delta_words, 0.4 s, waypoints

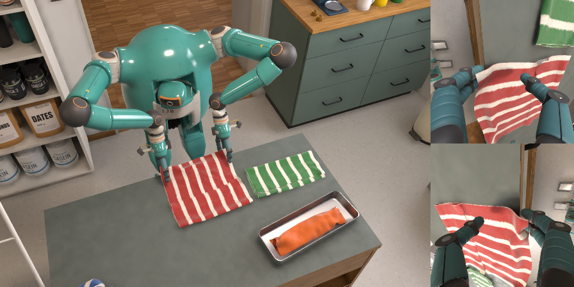R -206 1211 895, 13 91 -39, -30 41 86, 63, tips 0 -41 146, 12 40 146, -12 40 147. L 36 1210 988, 14 91 -39, 29 -41 -86, 63, tips 0 41 146, 12 -40 147, -12 -40 146. Base. Camera 2101, -1 76 66, 100 1 0

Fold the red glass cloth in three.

R left 1 away 4 tipaway 1 close 13t500508500i500493500m500493500 L left 1 down 1 away 4 tipaway 0 close 13t500492500i500507500m500507500
